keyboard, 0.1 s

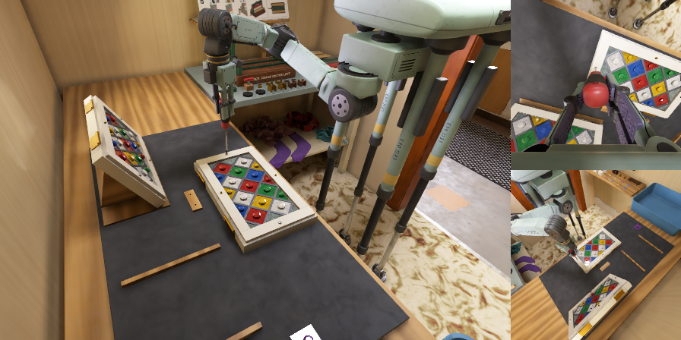R -91 399 821, 4 100 3, 73 -1 -69, 31. Base. Camera 622, 2 61 79, 100 -3 0

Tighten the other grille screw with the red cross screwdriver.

> f2 w1 e3 x9
